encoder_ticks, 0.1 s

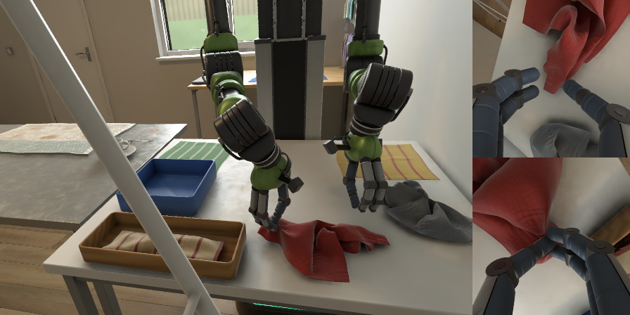R joints -18 24 66 33 -104 62, 554 -14 54, 10 0 -99, 74 -66 8, 0, tips 0 -5 145, 12 4 146, -12 5 146. L joints -4 3 100 14 -114 26, 518 169 90, 43 1 -90, -85 -34 -41, 27, tips 0 22 145, 12 -22 146, -12 -21 147. Torso joints 691. Base. Camera 1071 42 451, -88 -21 -42, -19 98 -7
1846,2317,2794,2420,866,2752,0,0,-5,145,12,4,146,-12,5,146,2000,2083,3186,2213,752,2347,27,0,22,145,12,-22,146,-12,-21,147,691,0,0,2048

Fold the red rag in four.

1852,2309,2812,2405,841,2718,0,0,20,130,12,-17,136,-12,-13,136,1993,2156,3095,2242,752,2397,27,0,22,145,12,-22,146,-12,-22,147,691,0,0,2048
